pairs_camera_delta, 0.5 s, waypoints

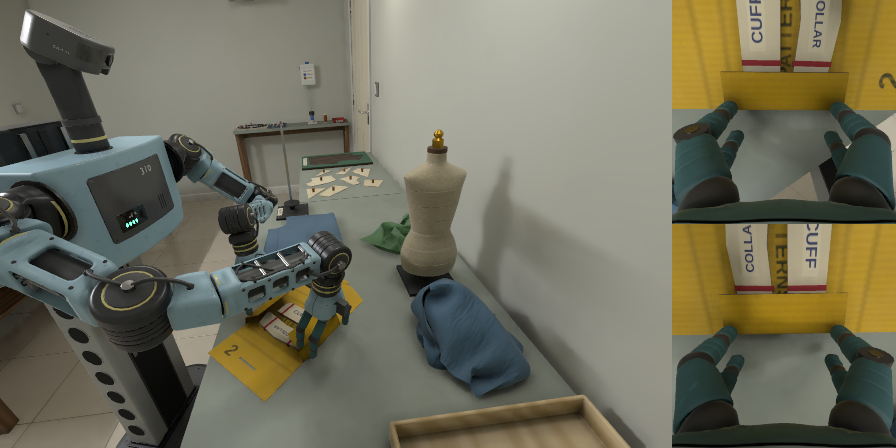R -28 241 686, -6 84 54, 61 -39 69, 97, tips 19 -57 131, 19 56 131, -19 56 131, -19 -56 131. L -196 190 807, 18 92 36, -61 39 -69, 96, tips 19 56 131, 19 -56 131, -19 -55 131, -19 56 131. Base. Camera 564, -6 -89 -45

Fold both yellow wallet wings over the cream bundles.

R: position x=-4 y=-41 z=-21 rotation rx=-2.3 ry=+1.5 rz=-2.9 grip=-1 thumb thumb_x=+0 thumb_y=+0 thumb_z=+0 index index_x=+0 index_y=+0 index_z=+0 middle middle_x=+0 middle_y=+1 middle_z=+0 ring ring_x=+0 ring_y=+0 ring_z=+0 | L: position x=-3 y=-40 z=-22 rotation rx=+2.7 ry=-1.5 rz=+2.6 grip=-1 thumb thumb_x=+0 thumb_y=+0 thumb_z=+0 index index_x=+0 index_y=+0 index_z=+0 middle middle_x=+0 middle_y=+0 middle_z=+0 ring ring_x=+0 ring_y=+0 ring_z=+0 | base forward=+0 left=+0 turn_left=+0.0
